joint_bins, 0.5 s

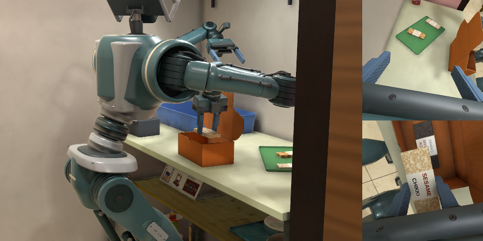R joints 78 29 -85 134 78 -85 19, 276 -23 863, 2 21 -98, 100 -9 0, 44. L joints 87 40 -51 40 116 -107 -76, 577 296 1068, 0 -82 -58, -100 0 0, 110. Torso joints 313. Base. Camera -660 -1556 1231, 47 86 -18, 88 -48 0

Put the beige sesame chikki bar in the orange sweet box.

126 99 124 100 121 129 129 85 128 128 128 128 128 128 128 255 128 128 128 128
